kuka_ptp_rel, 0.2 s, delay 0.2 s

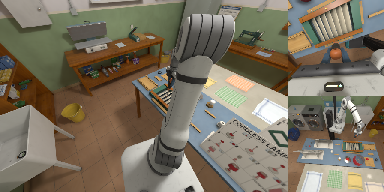R joints 31 16 108 0 55 -123, 466 -246 285, 0 0 -100, -100 -3 0, 31. Torso joints 603. Base. Camera -2 125 772, 63 -21 -75, -32 -95 0

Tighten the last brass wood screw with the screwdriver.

PTP_REL {A1 -0.32, A2 0.28, A3 1.27, A4 -0.09, A5 -1.64, A6 -4.57}
GRIP(1.0)
